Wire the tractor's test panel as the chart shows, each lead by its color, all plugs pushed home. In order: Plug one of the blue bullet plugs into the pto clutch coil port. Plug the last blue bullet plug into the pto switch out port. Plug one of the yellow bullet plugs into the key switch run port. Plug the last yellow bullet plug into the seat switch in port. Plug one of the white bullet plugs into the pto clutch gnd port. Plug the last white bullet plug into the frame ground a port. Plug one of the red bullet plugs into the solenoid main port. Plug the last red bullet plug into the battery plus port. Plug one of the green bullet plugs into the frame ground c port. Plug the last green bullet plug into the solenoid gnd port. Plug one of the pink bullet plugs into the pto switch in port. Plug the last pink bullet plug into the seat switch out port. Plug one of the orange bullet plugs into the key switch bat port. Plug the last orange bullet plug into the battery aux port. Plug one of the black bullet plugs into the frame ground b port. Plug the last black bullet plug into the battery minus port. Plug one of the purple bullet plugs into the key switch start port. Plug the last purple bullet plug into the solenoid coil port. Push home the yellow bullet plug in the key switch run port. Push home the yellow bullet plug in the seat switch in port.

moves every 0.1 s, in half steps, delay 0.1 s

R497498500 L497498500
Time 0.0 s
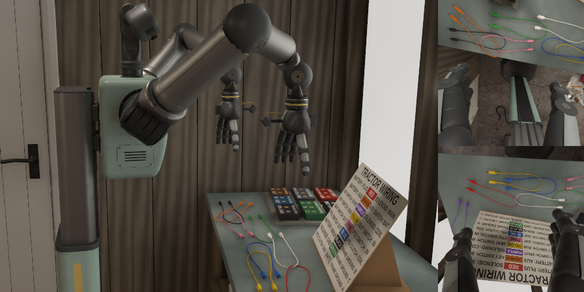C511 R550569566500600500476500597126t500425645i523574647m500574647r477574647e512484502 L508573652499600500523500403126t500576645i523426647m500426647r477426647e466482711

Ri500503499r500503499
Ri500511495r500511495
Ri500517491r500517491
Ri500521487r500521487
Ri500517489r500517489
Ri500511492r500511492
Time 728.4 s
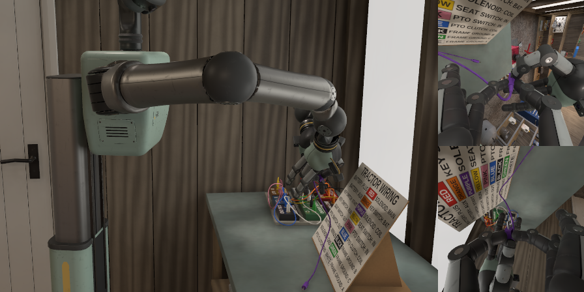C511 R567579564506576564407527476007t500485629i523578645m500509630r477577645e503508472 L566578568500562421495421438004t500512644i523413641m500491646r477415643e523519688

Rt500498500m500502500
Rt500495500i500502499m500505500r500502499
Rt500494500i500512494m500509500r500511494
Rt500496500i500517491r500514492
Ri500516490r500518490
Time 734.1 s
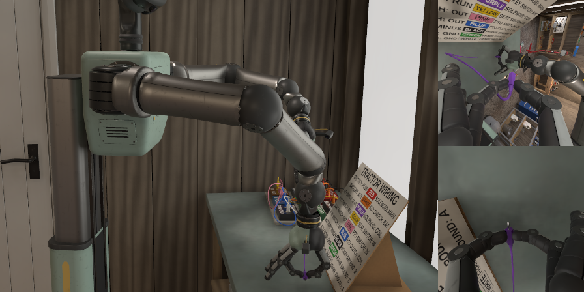C511 R556632543498600506401497511006t500486628i523592637m500509630r477592637e516520491 L564577598500561421495421439004t500512644i523413641m500490646r477415643e509517707

R492402481528480495500t500505498i500493504m500493497r500493504 L496494498
R491408477531478493500i500493504r500493504
R492410474533478492500i500494503m500492496r500494504 L498496497
R488412469535478490500i500494503r500494503 L499494498
R487414468535478488500i500495503r500494503
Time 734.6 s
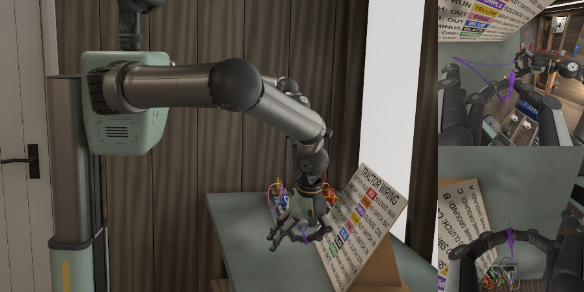C511 R555609538501595531400504493005t500486629i523583642m500509631r477584642e499510468 L564576597500562421494421439004t500512644i523413641m500490646r477415643e509517707

R486414466532478487500i500496502m500493496r500495502 L497494500
R486414466531480485500r500497502e430484449
R486410463530482487500t500504498m500494497r500498501 L498496501e503496493
R486412466525484487500 L497494502
R491428472519490489500
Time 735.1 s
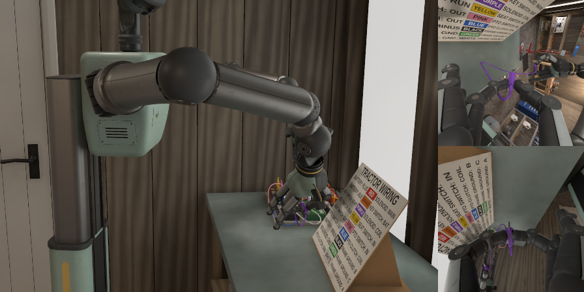C511 R551585529505581558405521478005t500486629i523578645m500509631r477578645e479506453 L564575597500562421495421439004t500512644i523413641m500490646r477415643e508516707

R492452481511494495500
R495476493506496498500
R499492498
Ri500501500r500501500
hold
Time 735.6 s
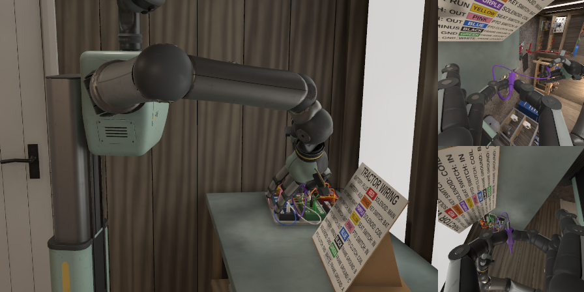C511 R550576525506576564407527476005t500486629i523578645m500509631r477578645e475506451 L564575597500562421495421439004t500512644i523413641m500490646r477415643e508516707

Rr500501499
Ri500501500
R497498502
R495500503 L497496502
hold
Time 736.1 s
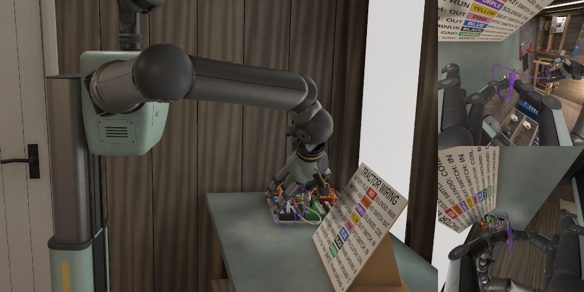C511 R550576526506576564407527476005t500486629i523580645m500509631r477579644e475506451 L564575597500562421494421439004t500512644i523413641m500490646r477415643e508516707

hold
Ri500501499r500501500
hold
B499501496
B498506486
B496512472
